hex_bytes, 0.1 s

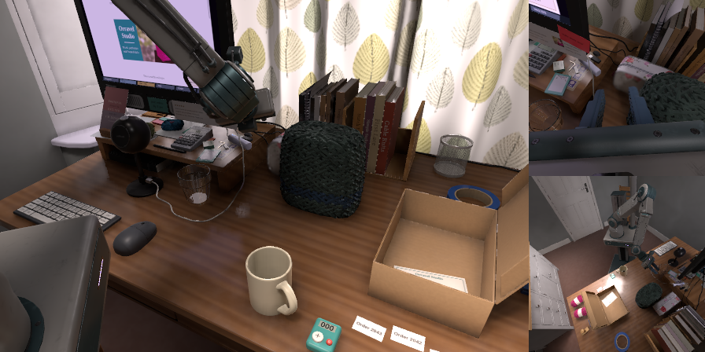R -36 276 710, 13 53 84, 98 -18 -3, 32. Camera 524, -2 52 86, 100 4 0

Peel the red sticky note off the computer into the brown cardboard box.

85178F8A58A089F83CC5B
